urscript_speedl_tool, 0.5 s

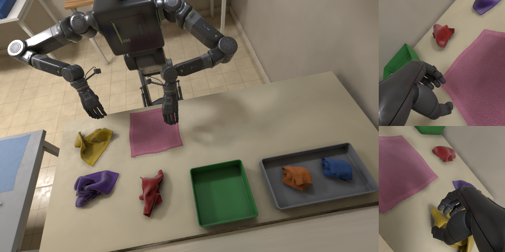R -539 777 557, 1 100 -3, 48 -3 -88, 35, tips 15 22 124, 21 72 125, 4 72 125, -13 73 121, -28 74 109. L -179 801 511, 0 100 -4, 9 4 99, 41, tips 15 -19 124, 21 -74 125, 4 -74 125, -13 -76 121, -27 -79 109. Base. Camera 910, -9 87 49, 99 10 0

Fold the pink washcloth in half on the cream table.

speedl(in_tool([0.131, 0.032, 0.066, -0.04, -0.01, 0.30]), a=5) # right
rq_move(162) # right
set_thumb([0.000, 0.000, 0.000]) # right
set_index([0.000, 0.000, 0.000]) # right
set_middle([0.000, 0.000, 0.000]) # right
set_ring([0.000, 0.000, 0.000]) # right
set_little([0.000, 0.000, 0.000]) # right
speedl(in_tool([0.023, 0.145, 0.050, 0.04, 0.00, -0.24]), a=5) # left
rq_move(162) # left
set_thumb([0.000, -0.004, 0.000]) # left
set_index([0.000, 0.003, 0.000]) # left
set_middle([0.000, 0.006, 0.000]) # left
set_ring([0.000, 0.002, 0.000]) # left
set_little([0.000, 0.006, 0.000]) # left
set_base([0.000, 0.000, 0.000])
